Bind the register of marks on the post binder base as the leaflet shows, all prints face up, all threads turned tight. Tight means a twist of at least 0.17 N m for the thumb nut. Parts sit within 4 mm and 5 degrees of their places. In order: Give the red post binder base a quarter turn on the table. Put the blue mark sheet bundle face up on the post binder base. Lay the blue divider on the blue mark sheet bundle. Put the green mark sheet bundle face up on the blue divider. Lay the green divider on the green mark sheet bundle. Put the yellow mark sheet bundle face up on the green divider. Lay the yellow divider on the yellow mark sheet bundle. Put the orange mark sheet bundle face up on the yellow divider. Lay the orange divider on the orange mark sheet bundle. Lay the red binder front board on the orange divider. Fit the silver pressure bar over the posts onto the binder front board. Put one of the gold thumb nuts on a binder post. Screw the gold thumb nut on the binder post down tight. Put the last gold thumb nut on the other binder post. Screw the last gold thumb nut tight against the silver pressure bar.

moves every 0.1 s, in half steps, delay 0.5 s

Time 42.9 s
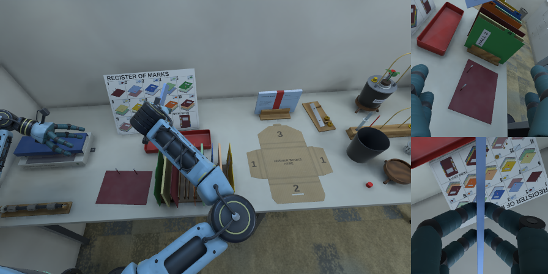C554 R451638378485564575409461515001t519493630i519509630m481509630r481492630e510618280 L372663368587549494519457412112t519566631i519434631m481434631r481566631e315660298

R419524477522520541500
R419526475522520541500
R423534468524522542500t500528481m500458463
R427544456524522540500
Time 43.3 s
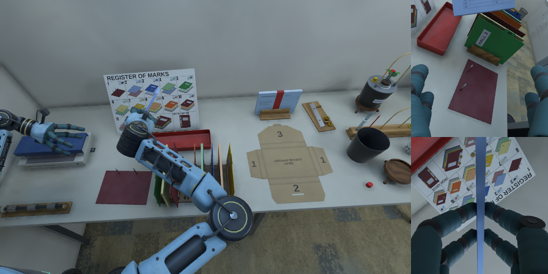C554 R438642374482551584423440520001t519493630i519509630m481509630r481492630e508624282 L372663368587549494519457412112t519566631i519434631m481434631r481566631e315660298

R433558441524522540500
R437572430522522539500
R446584417522520539500e452594478
R455594411521520537500e452592467
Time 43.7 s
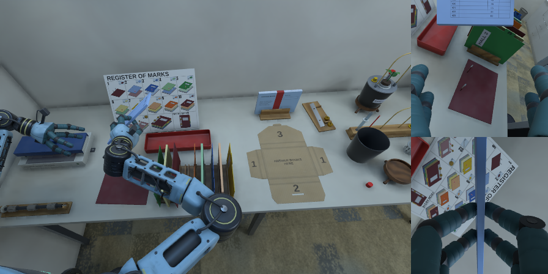C554 R425646371483536591441422520001t519493630i519509630m481509630r481492630e503634286 L372663368587549494519457412112t519566631i519434631m481434631r481566631e315660298

R463598404519518535500e454586458
R465602403520518533500e452584453
R465602403518516530500e449580453
R465602403518516530500e443574451
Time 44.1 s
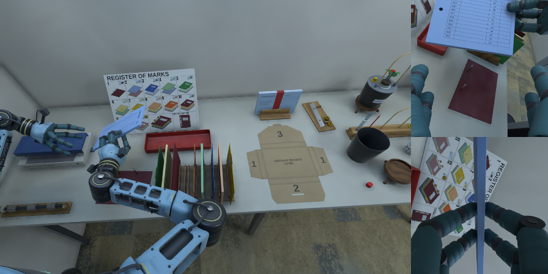C554 R415657361488522597462409516001t519493630i519510630m481509630r481492630e495649286 L372663368587549494519457412112t519566631i519434631m481434631r481566631e315660298

R468600408519516528500e441568451
R470598416517514528500e440558455
R479596436512510519500
R486588460508506512500
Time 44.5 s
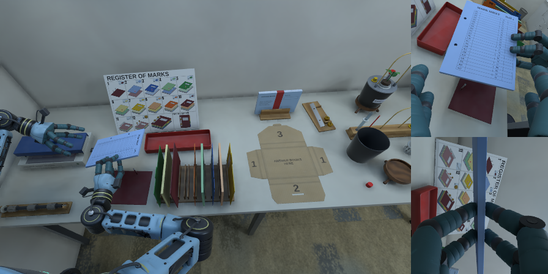C554 R409674346495511599482402510001t519493630i519510630m481509630r481492630e487663279 L372663368587549494519457412112t519566631i519434631m481434631r481566631e315660298

R496562481
Rt500528483i500457462
R501510496
hold
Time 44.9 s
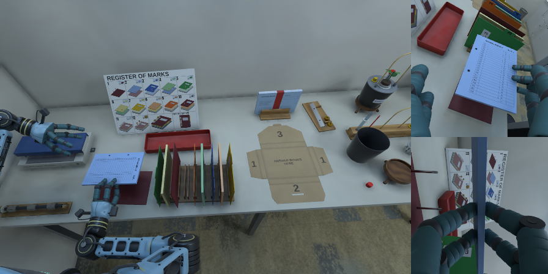C554 R404690332503502600497400502001t519493630i519510630m481509630r481492630e478673271 L372663368587549494519457412112t519566631i519434631m481434631r481566631e315660298

hold
hold
hold
hold
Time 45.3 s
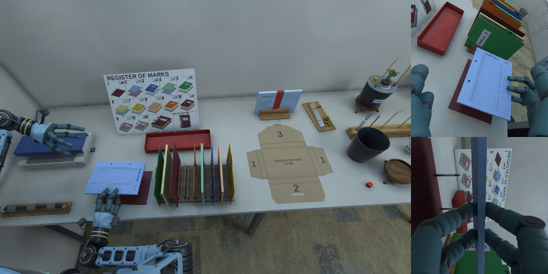C554 R404698330504501600500400501001t519493630i519510630m481509630r481492630e475676269 L372663368587549494519457412112t519566631i519434631m481434631r481566631e315660298

R502498498
hold
R502500498
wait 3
R505506497
R509516498
R509520498
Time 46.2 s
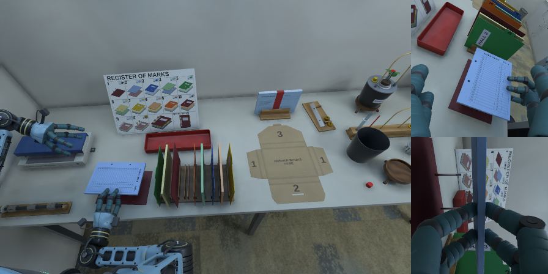C554 R404698330504501600500400501001t519493630i519509630m481509630r481492630e475676269 L372663368587549494519457412112t519566631i519434631m481434631r481566631e315660298

R507518497
R505516497
R502516498
R500516498
R500514498
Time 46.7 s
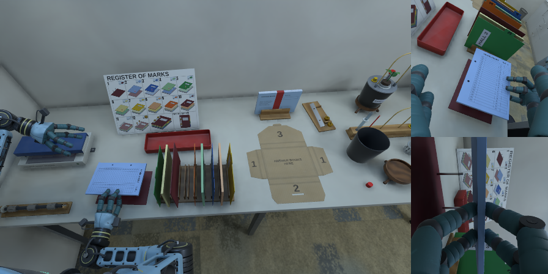C554 R405700330504501600500400501001t519493630i519509630m481509630r481492630e475676268 L372663368587549494519457412112t519566631i519434631m481434631r481566631e315660298

R500514498
R502514498500500502500
R500516498487500501500
R500520498473500503500e509496504
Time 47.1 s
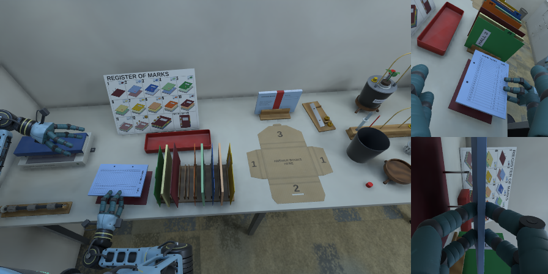C554 R405703330504501600500400501001t519493630i519509630m481509630r481492630e474676268 L372663368587549494519457412112t519566631i519434631m481434631r481566631e315660298

R500522498461500502500
R502524498457500501500
R500524498454500503500
R500526500454500503500
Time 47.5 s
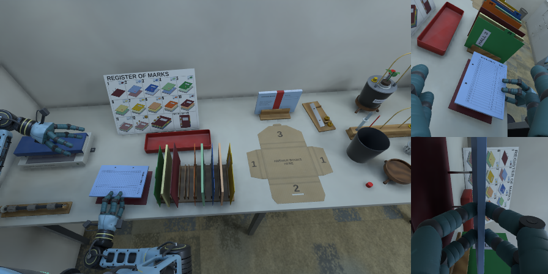C554 R405706330504502600500400502001t519493630i519509630m481509630r481492630e474677267 L372663368587549494519457412112t519566631i519434631m481434631r481566631e315660298

R500526500454500503500
R500524500456500503500
R500516498467500501500
Rt500530480i500460464m500460466r500542462
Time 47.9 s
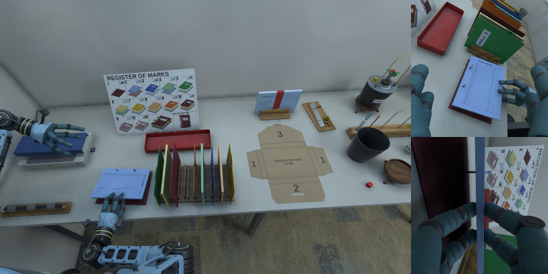C554 R405711330504525597501403525001t519492630i519509630m481509630r481492630e476676267 L372663368587549494519457412112t519566631i519434631m481434631r481566631e315660298

Ri500461466m500461468
hold
hold
Rt500524486i500469477m500469478r500536473
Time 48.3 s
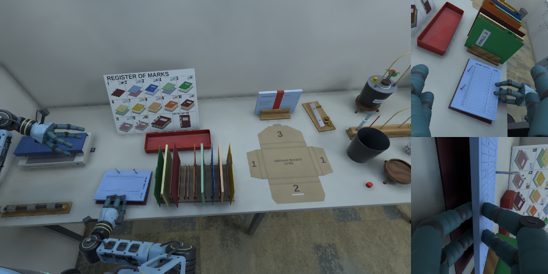C554 R405715330504547588502412547001t519490632i519507629m481507629r481490631e477675267 L372663368587549494519457412112t519566631i519434631m481434631r481566631e315660298

R500498498t500509496i500488494m500488494r500514493
R500496498t500499500i500501500m500501500r500499500
Rt500497500i500503500m500503500r500497500
R500494498t500496499i500505500m500505500r500496499
R501494496t500494499i500509501m500509501r500495499
R500494480t500495499i500509502m500509502r500496499e504496501
R500492461502500500500t500497499i500505502m500505502
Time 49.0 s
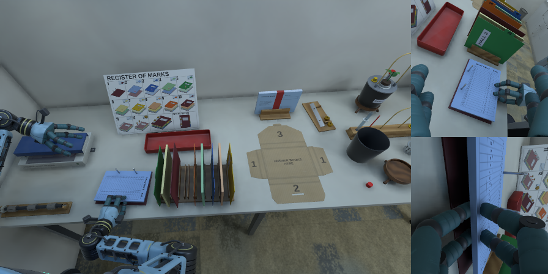C554 R405716330504550587502413550003t519488632i519507629m481507629r481488632e477675268 L372663368587549494519457412112t519566631i519434631m481434631r481566631e315660298

R498476449510500500500
R499454447520500500500t500501499r500502499
R498426461533500499500t500506499i500493498m500493498r500510497
R501404478542500496500t500507498i500491497m500491497r500511496e505498503
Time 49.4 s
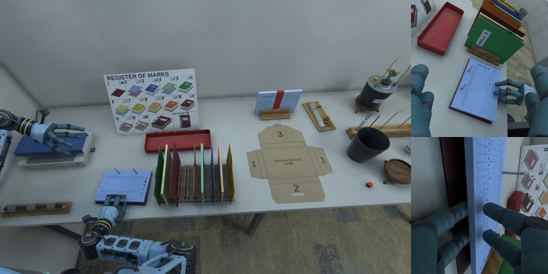C554 R405715329504550587502413550017t519482631i519515629m481515629r481482631e477675268 L372663368587549494519457412112t519566631i519434631m481434631r481566631e315660298

R505386505544496493500t500501500i500497499m500497499r500503499e510488519
R510378531539492488500t500498501i500504502m500505502r500495502e520476533
R518384561528488483500e532464543
R525394585515486479500e540452551
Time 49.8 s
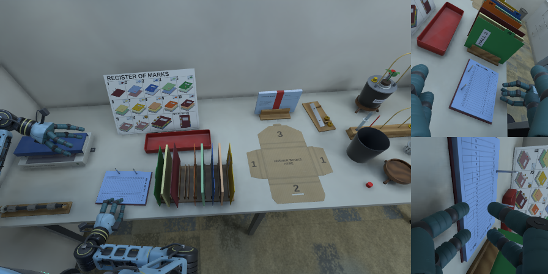C554 R405709322503542591501409542018t519482630i519516631m481516630r481483630e479676265 L372663368587549494519457412112t519566631i519434631m481434631r481566631e315660298

R528404602505482475500r500498501e545442556
R531408608500482471500m500501500e548434555
R530410610498480471500i500501500e546428553
R532410611496480471500e543424548
